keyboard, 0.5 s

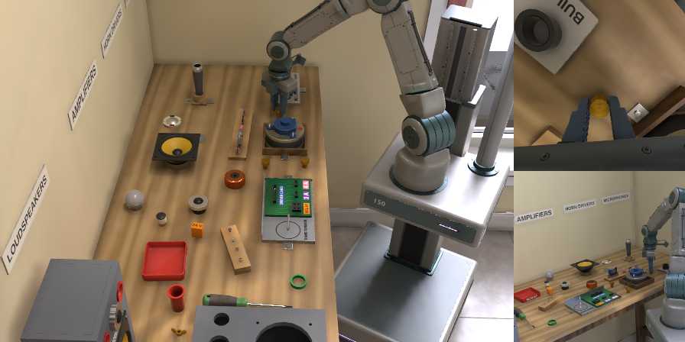R 70 1121 1636, 0 100 1, 71 0 -70, 23. Base. Camera 1153, 0 64 76, 100 0 0

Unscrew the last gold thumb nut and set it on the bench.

> f1 w1 z23
